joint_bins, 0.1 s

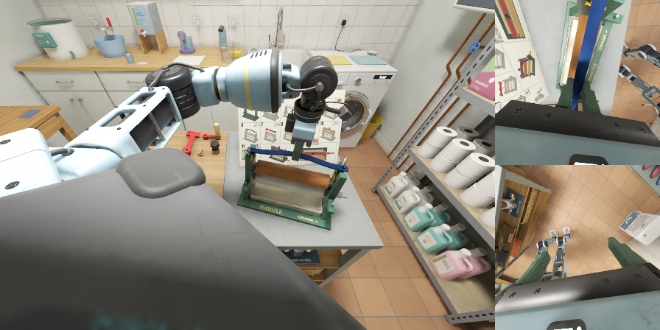R joints 14 116 21 131 121 -85 45, 307 -344 328, -1 0 -100, 0 -100 0, 110. L joints 105 43 -82 98 -91 98 -8, 502 231 220, 0 1 -100, -89 -47 0, 17. Torso joints 475. Base. Head 45 46. Camera 124 57 576, 50 49 -72, 70 -71 0

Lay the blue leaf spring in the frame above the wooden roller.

128 128 128 128 128 128 128 255 127 128 128 128 127 127 128 20 128 128 128 128 128 128
